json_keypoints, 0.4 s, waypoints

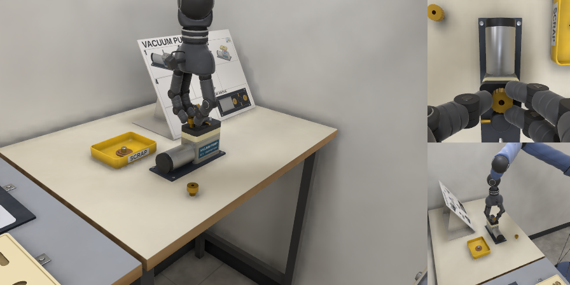R 780 -88 127, 0 0 -100, 98 22 0, 13, tips 0 -18 175, 15 16 177, -15 17 178. Base. Camera 71 351 444, 74 -53 -42, -56 -83 5
{"arm": {"points": [780.0, -87.9, 247.4, 764.5, -91.9, 127.3, 796.3, -84.9, 127.4], "thumb": [0.0, -18.3, 175.3], "index": [15.2, 16.3, 176.9], "middle": [-15.2, 17.3, 177.5]}, "base": [0.0, 0.0, 0.000]}

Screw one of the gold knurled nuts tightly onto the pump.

{"arm": {"points": [780.1, -88.0, 250.0, 763.8, -92.2, 130.0, 797.1, -84.9, 130.0], "thumb": [0.0, -20.2, 175.6], "index": [15.2, 17.9, 177.0], "middle": [-15.2, 18.8, 177.5]}}
